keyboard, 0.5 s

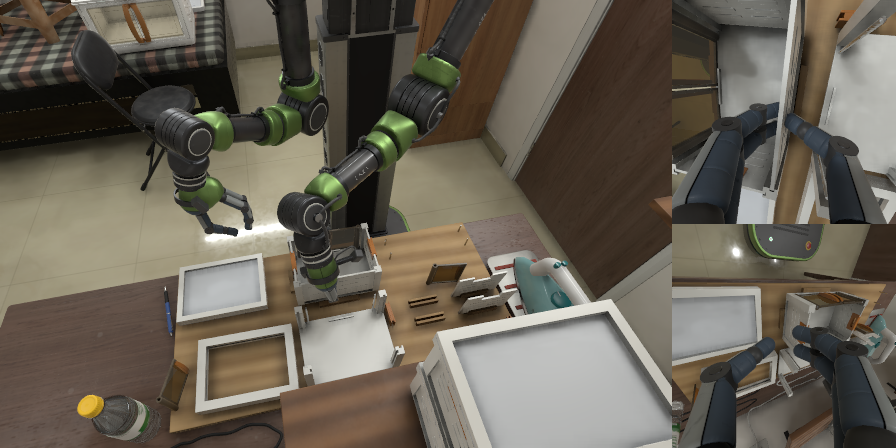R -221 640 473, 47 88 -3, 83 -44 35, 19, tips 0 -19 145, 12 18 146, -12 17 146. L -20 742 385, 13 97 21, 22 18 -96, 0, tips 0 8 144, 12 -8 146, -12 -8 146. Base. Camera 842, -1 80 60, 100 1 0

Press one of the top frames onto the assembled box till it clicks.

R> middle 0 1 0 L> z11 thumb 0 6 2 index 0 -5 0 middle 0 -5 0
